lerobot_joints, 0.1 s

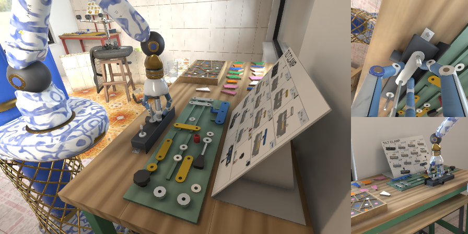R joints -17 23 11 118 -6 42 31, 407 169 897, -4 -2 -100, 100 0 -4, 38, tips 0 -20 146, 25 18 145, -25 18 145. Torso joints 521. Base. Camera 704 -356 1246, -34 79 -52, 93 36 -6
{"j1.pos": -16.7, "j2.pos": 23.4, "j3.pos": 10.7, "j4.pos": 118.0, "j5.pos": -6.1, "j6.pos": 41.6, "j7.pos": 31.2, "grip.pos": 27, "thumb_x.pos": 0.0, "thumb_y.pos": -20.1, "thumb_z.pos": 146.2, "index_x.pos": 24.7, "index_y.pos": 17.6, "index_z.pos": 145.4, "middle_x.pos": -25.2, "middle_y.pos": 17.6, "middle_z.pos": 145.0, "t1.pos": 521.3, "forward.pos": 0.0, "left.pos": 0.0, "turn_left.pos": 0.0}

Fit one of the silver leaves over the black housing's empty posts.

{"j1.pos": -16.8, "j2.pos": 23.4, "j3.pos": 10.7, "j4.pos": 118.0, "j5.pos": -6.2, "j6.pos": 41.6, "j7.pos": 31.2, "grip.pos": 29, "thumb_x.pos": 0.0, "thumb_y.pos": -29.1, "thumb_z.pos": 146.2, "index_x.pos": 28.7, "index_y.pos": 16.6, "index_z.pos": 145.4, "middle_x.pos": -29.2, "middle_y.pos": 16.6, "middle_z.pos": 146.0, "t1.pos": 521.3, "forward.pos": 0.1, "left.pos": -0.1, "turn_left.pos": 0.0}
